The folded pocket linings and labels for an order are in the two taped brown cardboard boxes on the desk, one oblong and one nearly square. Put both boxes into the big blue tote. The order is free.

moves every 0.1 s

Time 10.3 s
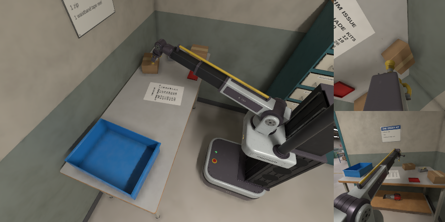C552 R473691517464590524416458533040e511652490

R490507553501505501500
R489509554500505501500
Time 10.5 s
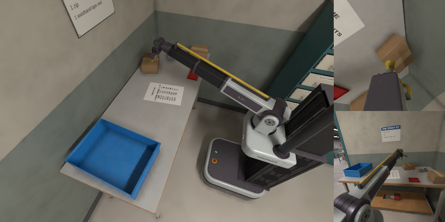C552 R471693529465590526417457536040e508654500

R490512554500505501500
R490514551501504501500
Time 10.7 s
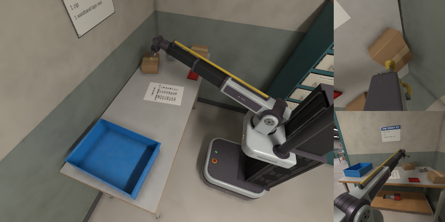C552 R468696540465590527419457539040e505656510

R491516547501504501500
R493516536
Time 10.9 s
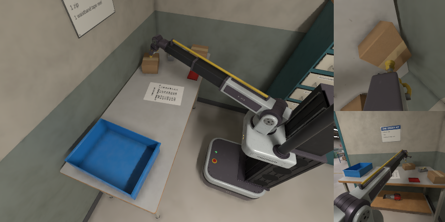C552 R467699550465589528420456541040e503659519

R495513524501502500500
R498507512
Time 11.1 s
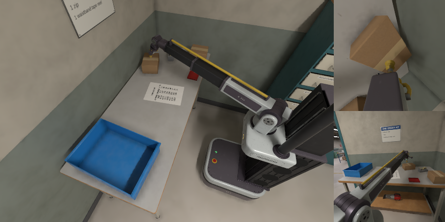C552 R466701554466589529421456542040e502661524

R499503504
hold
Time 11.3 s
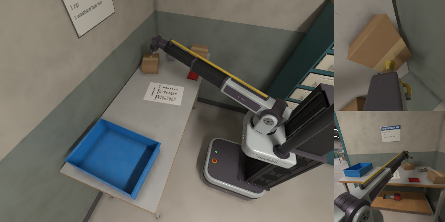C552 R466702555466589529421456542040e501662525

hold
R500501503498500498500
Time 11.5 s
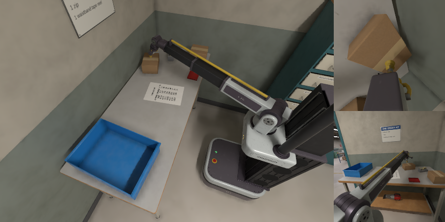C552 R466702555466589529421456542040e501662525

R500504508496501496500
R499509513494501493500
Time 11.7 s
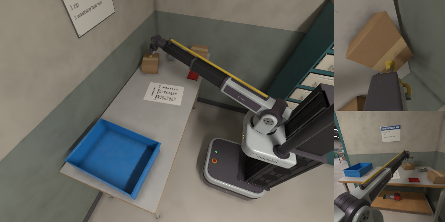C552 R466703557469592526419460544040e500662527

R498513516491501490500
R498517516490501488500
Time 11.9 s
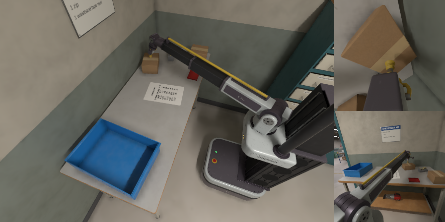C552 R465706560477595520417470547040e496663533

R498520514490501488460
R498517508492501490500
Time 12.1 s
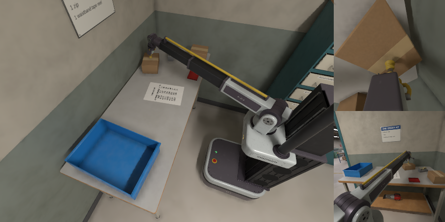C552 R465711563485598513415481549040e492665539

R498514504494501493500
R499512501497500497500
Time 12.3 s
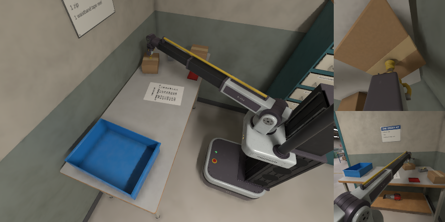C552 R464713564489599510415486550000e488667542

R499510501
R500506501
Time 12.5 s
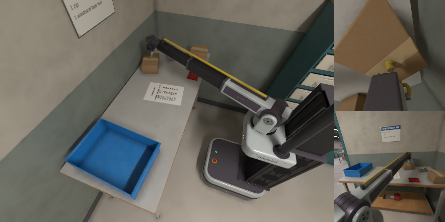C552 R464715564489599509414486550000e488669543

hold
hold
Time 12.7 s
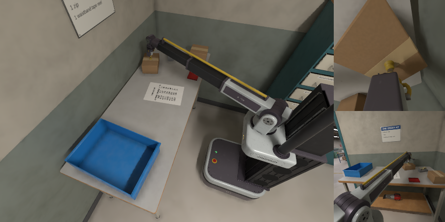C552 R464715564490599509414487550000e488669543

R501497499
R500491499
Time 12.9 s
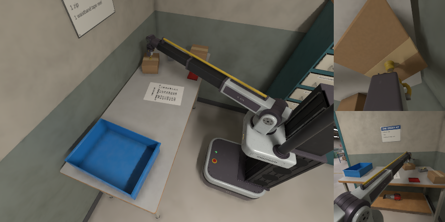C552 R464715564490599509414487550000e488669543

R500479498
R500467497
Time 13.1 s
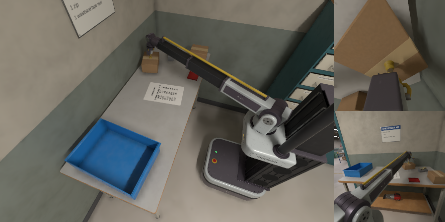C552 R464710563490599509414486550000e488666543

R500456497501500502500
R499450497503500503500
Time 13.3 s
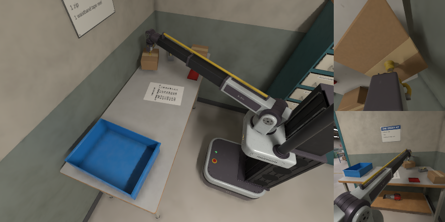C552 R464701563488599510415484550000e488659542

R500452496504501504500
R500458496504503505500
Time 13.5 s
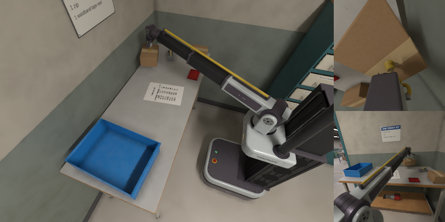C552 R464691562485598513416481550000e489650540

R500469497503503505500
R499479497502501504500
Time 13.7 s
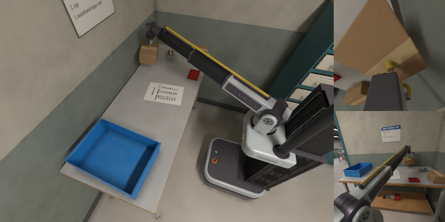C552 R464686562483597515417477552000e491644538

R499490498
R500495499501500501500
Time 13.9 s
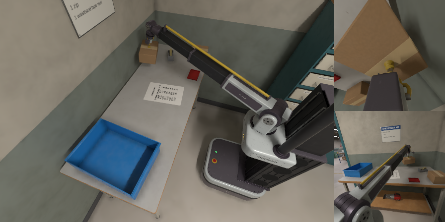C552 R463684561481597516418476551000e491643538

hold
hold
hold
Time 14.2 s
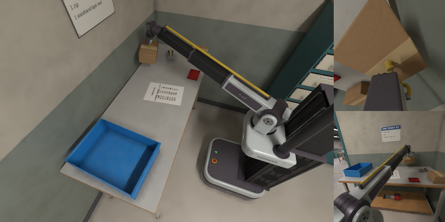C552 R463684561481597516418475551000e491643537

R500491496501501501500
R499483491502501503500
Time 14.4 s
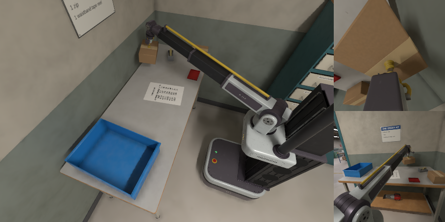C552 R463683561481597517418475552000e491642537

R496473479504501506500
R492470468505501508500
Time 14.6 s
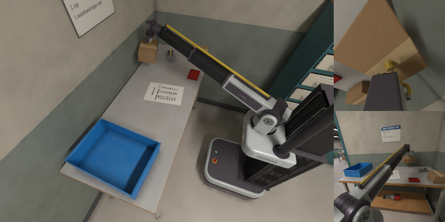C552 R462679557477595519420470552000e492638532

R489472456505501510500
R488479451504501510500
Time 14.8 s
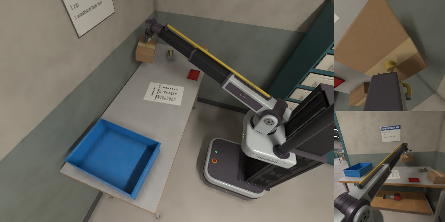C552 R460673548471593523422463551000e493634522

R487487448502501508500
R486492446500501506500
